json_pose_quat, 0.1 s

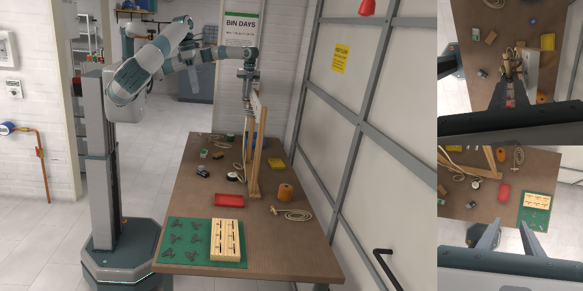R 434 -346 609, 25 0 -97, 0 -100 0, 48. L 708 129 472, 0 0 -100, 99 11 0, 15. Base. Camera 503 -1640 899, 3 92 -39, 100 -1 8
{"right": {"position": [0.434, -0.346, 0.609], "rotation": [0.002, -0.992, 0.001, -0.125], "gripper": 0.048}, "left": {"position": [0.708, 0.129, 0.472], "rotation": [0.002, -0.668, -0.744, 0.000], "gripper": 0.015}, "base": [0.000, 0.000, 0.000]}

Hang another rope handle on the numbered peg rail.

{"left": {"position": [0.710, 0.129, 0.467], "rotation": [0.003, -0.668, -0.744, 0.000], "gripper": 0.030}}
